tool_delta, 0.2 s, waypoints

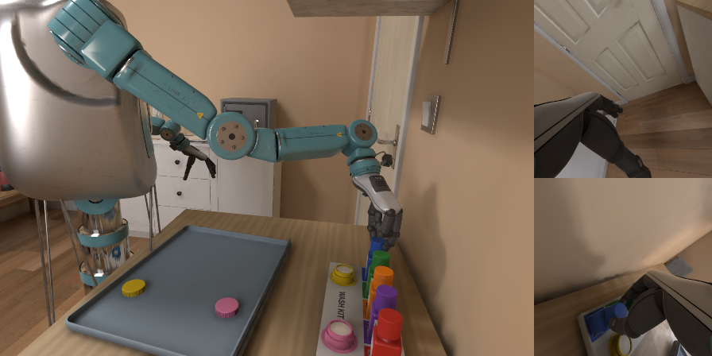R 242 304 592, 0 100 0, 25 0 -97, 14, tips 15 27 124, 16 66 125, 7 44 63. L -276 376 1274, 0 100 0, -93 0 -38, 96, tips 15 12 123, 21 -106 124, 4 -106 125. Base. Camera 419, 1 28 96, 100 -2 0

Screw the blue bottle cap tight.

R499499500500500515486t502517495i501484495m500500499 L500500500 B500500500
